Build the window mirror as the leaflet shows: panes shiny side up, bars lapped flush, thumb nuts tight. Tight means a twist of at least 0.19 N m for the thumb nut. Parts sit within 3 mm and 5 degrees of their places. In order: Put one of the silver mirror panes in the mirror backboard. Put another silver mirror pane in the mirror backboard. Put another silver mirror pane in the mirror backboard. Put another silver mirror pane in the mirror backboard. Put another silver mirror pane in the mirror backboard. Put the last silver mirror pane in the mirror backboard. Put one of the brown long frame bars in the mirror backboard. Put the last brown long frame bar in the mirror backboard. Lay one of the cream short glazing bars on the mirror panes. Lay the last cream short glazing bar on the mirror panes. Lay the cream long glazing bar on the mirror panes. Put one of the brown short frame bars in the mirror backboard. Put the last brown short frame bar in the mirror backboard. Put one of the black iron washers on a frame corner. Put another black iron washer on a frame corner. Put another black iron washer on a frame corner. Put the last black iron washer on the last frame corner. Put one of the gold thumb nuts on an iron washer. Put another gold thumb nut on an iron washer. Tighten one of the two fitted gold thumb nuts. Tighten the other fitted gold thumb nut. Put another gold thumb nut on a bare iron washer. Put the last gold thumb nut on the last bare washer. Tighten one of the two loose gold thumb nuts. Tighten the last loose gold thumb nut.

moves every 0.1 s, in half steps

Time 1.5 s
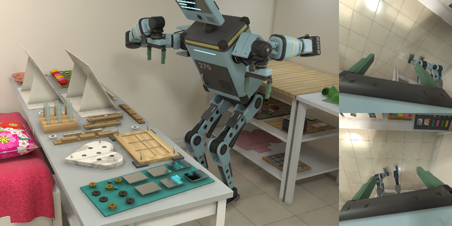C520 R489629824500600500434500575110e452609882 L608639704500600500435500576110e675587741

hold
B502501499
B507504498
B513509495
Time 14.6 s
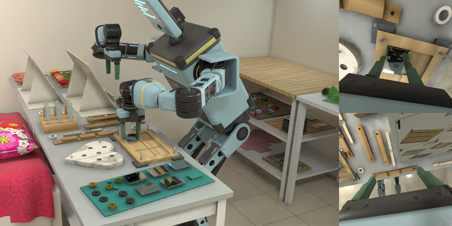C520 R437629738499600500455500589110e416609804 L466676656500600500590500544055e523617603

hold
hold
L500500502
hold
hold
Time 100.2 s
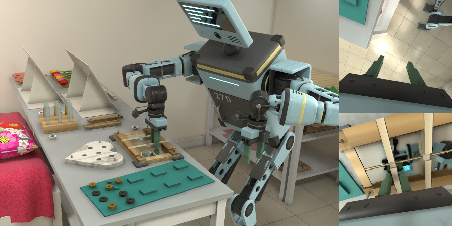C520 R492673635499600500455500589022e464620707 L581662578500600501576499565062e657612567

R498464500498502500508
R495450511500508502500
R489448527500516500500
R476464561500522500500
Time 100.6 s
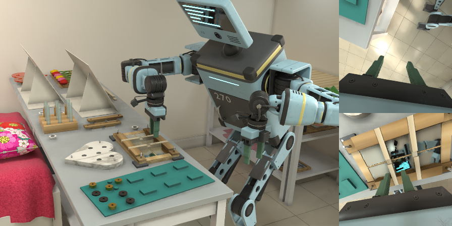C520 R491663639499600499463500593030e463615710 L581662578500600501576499565062e657612567

R464486594500526500500
R457496607500526500500
R459500609502526500500
R459500609502528500500
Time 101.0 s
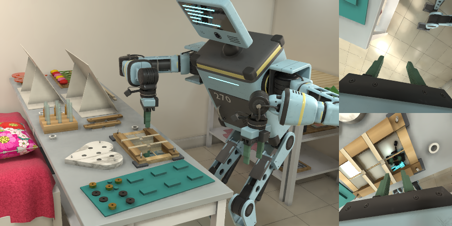C520 R482662663498600500483500598030e458615733 L581662578500600501576499565062e657612567

R459500609502528498500e501492625
R459500609500526498500e513490621
R457500609500526500500e523492622
R457500609502528500500
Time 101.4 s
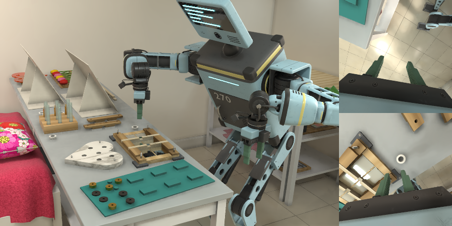C520 R474662684499600499501501600030e461613761 L581662578500600501576499565062e657612567

R459500609502528500500
R459500609502526500500
R457500609502526500500
R457500609502528500500
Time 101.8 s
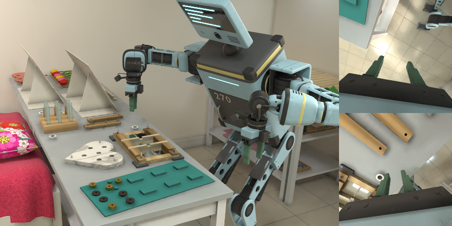C520 R464662708500600500522500598030e472612785 L581662578500600501576500565062e657612567

R459500609500528502500
R459500607500528502500
R457498607502526500500
R457498609502526500500e564492554
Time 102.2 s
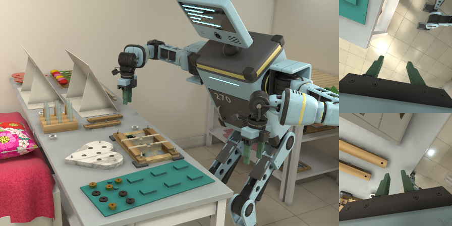C520 R455662733499600500542500591030e488609803 L581662578500600501576500565062e657612567

R457500609500528500500
R457500609500528500500
R459500609502526500500
R459500607502526502500e543496524
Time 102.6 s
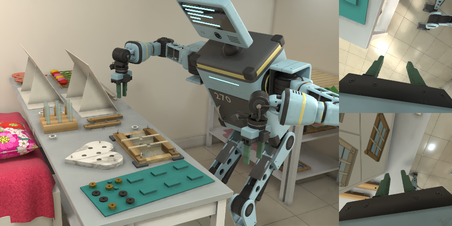C520 R445662760500600500562500578030e501607812 L581662578500600501576499565062e657612567

R459500609502528502500e532502517
R457498609500528500500e523500512
R457500609500528500500e517500508
R459500609502528500500
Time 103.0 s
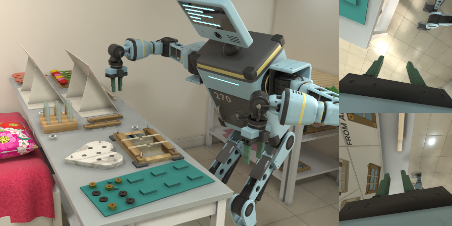C520 R436662784500600500577500563030e507607815 L581662578500600501576500565062e657612567

R459500605502526502500
R462500597502524502500
R469500584500520500500e485504494
R474500561500516500500e487506493
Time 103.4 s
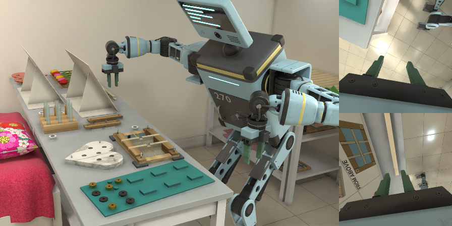C520 R428662805500600499587500549030e506606814 L581662578500600501576499565062e657612567

R480500542502512502500e491504495
R487498530502508502500
R490498523
R493500513500502500500
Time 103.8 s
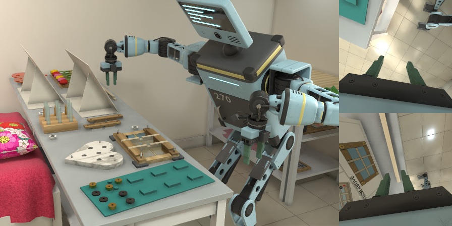C520 R426662811500600500590500544030e503607813 L581662578500600501576500565062e657612567

hold
hold
hold
R502532496
